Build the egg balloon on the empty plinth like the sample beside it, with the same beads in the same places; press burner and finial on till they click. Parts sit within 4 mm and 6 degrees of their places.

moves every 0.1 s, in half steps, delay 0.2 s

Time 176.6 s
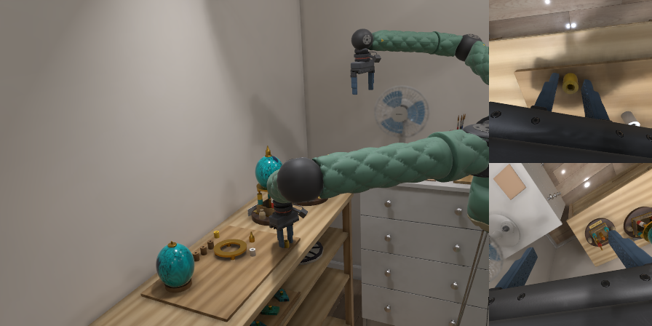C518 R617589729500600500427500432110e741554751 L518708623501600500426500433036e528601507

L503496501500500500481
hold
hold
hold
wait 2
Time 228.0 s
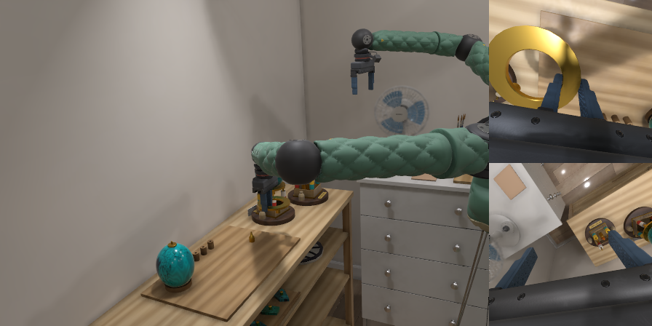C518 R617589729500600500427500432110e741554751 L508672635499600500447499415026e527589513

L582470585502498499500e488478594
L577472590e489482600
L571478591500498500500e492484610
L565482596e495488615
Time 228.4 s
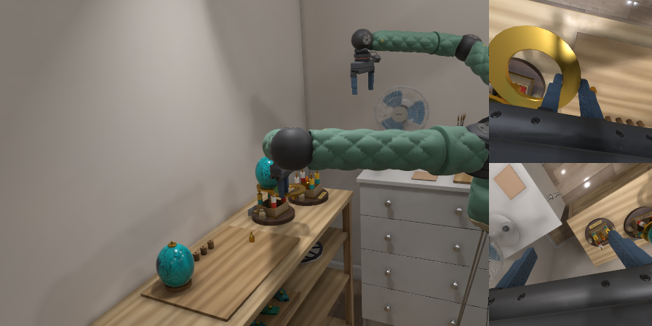C518 R617589729500600500427500432110e741554751 L526667655500600499448499414026e525584529

L560482599502498499500e500490619
L556486604502498499500e505492623
L552490606
L547494609501498502500
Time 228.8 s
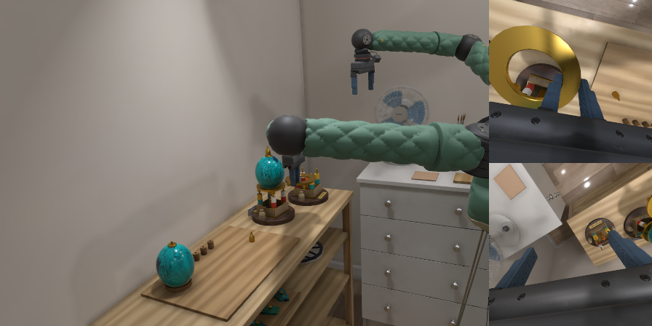C518 R617589729500600500427500432110e740554751 L536665673500600499450500414026e525581550

L541496610
L534498610502498499500e523508624
L528502612502498499500
L521504612
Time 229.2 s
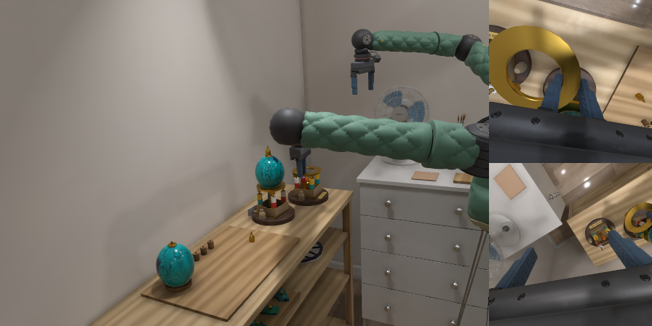C518 R617589729500600500427500432110e741553751 L545665699500600499451499413026e528580574

L517510612501498502500
L508514610e543532623
L505518607e547536618
L499518585e542536596
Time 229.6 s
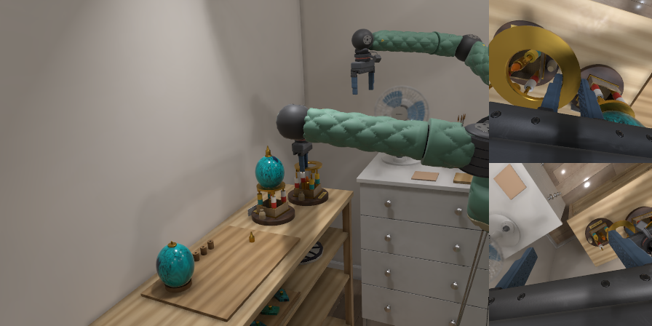C518 R617589730500600500427500432110e741553751 L548668722500600498452499412026e535584596

L496516559e533538571
L495506528e521526546
Le511520524
L497494495
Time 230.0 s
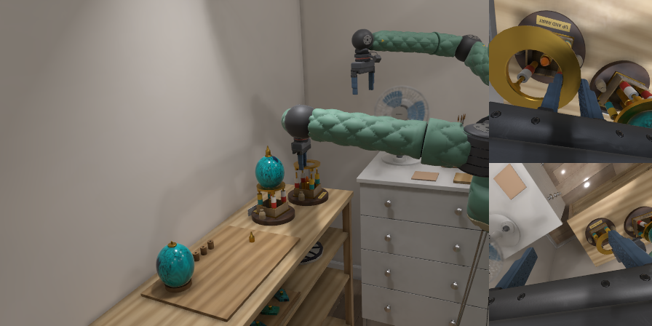C518 R618589730500600500427500432110e741553751 L548672734499600499452499412026e541587609

L497496495502500499500
hold
L499502498
L497504499
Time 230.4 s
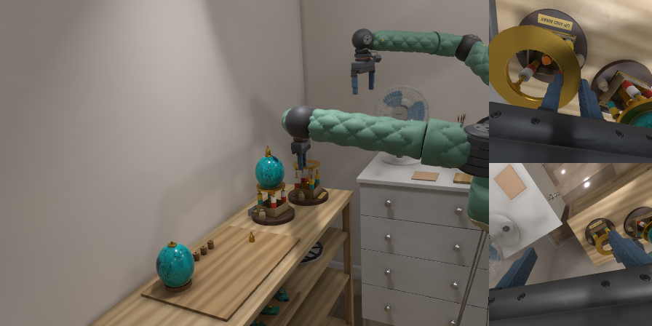C518 R618589729500600500427500432110e741553751 L548672733500600499452499412026e541588609

L496506497502502499500
L496506497
L498506497
L501508497
